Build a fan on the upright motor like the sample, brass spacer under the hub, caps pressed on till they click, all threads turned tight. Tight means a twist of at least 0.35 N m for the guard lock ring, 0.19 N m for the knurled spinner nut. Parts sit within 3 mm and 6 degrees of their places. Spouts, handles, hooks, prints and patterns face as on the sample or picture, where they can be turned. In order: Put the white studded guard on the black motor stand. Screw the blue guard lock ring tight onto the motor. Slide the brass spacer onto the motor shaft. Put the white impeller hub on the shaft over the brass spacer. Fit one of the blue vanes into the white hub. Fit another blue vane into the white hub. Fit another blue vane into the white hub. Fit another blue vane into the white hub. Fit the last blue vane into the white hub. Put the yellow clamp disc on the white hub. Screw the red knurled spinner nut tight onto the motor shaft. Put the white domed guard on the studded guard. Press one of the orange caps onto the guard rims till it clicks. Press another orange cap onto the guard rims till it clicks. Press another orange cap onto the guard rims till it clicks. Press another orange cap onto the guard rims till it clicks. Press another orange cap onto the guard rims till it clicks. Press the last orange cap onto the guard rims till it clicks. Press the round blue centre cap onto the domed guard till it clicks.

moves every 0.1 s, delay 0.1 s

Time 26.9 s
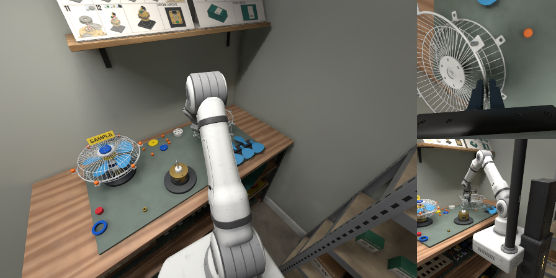C542 R493654442524587542459549423005e498546346

hold
hold
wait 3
R500492500
R499483498
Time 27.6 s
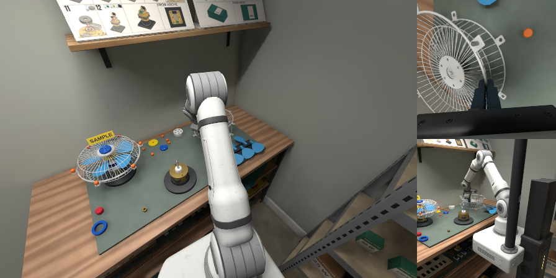C542 R493654442523588542459548423003e498546346

R493474488501501500500
R485471474502504500500
R476474458501506499500
R470479446500508499500
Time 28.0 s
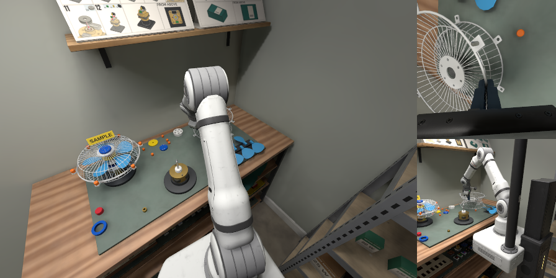C542 R490645437524588542456548424003e497540339

R467483441500508499500
R466484441501508500500
R467484441500508500500
R467484440500509500500
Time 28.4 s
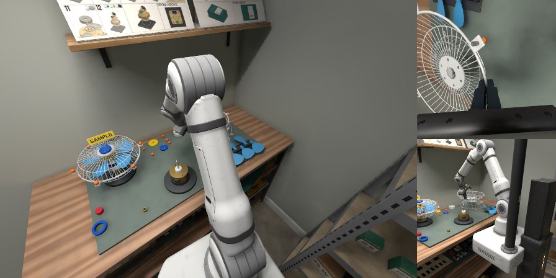C542 R476637413529587539448549430003e493531323

R466484440500509500500
R466483441500509499500
R466483441500508499500
R466484440500508500500
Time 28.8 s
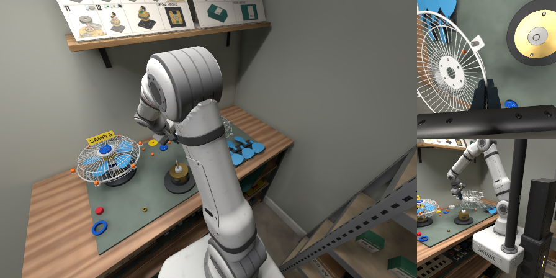C542 R462630388534587534439549438003e490525309

R466484440500509500500
R467484441500509500500
R469487446500508500500
R473492453500506500500
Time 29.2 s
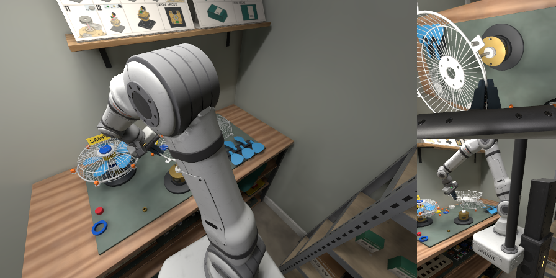C542 R447623363538587530431548447003e488522298

R482502469500504499500
R491511485
R497510495
hold
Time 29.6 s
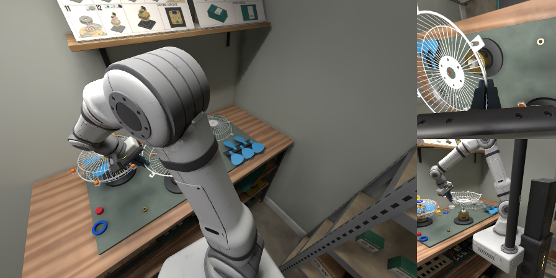C542 R439624349540587527428548451003e485523294

hold
hold
R500509500
R500518500
